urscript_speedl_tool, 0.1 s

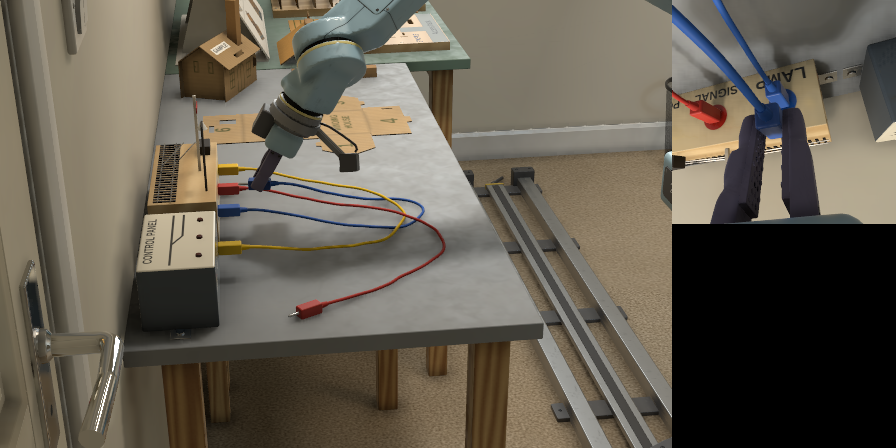R -114 564 1377, -50 87 -1, 0 -1 -100, 13. Camera 651, -1 42 91, 100 2 0

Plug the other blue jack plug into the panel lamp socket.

speedl(in_tool([0.010, 0.231, -0.006, -0.10, 0.01, -0.15]), a=5)
rq_move(254)
